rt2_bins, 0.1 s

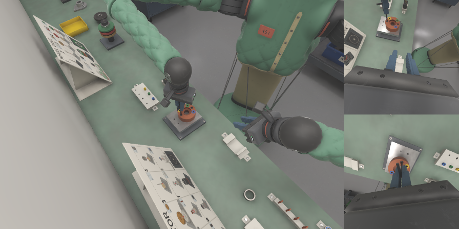R 623 -217 135, 0 0 -100, 15 -99 0, 4. L 622 20 208, -28 -65 -71, -91 40 0, 25. Base. Camera 1000 23 809, -42 -32 -85, -51 86 -7

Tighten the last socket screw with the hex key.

0 127 128 128 128 126 118 255 128 128 128 128 128 128 198 128 128 128
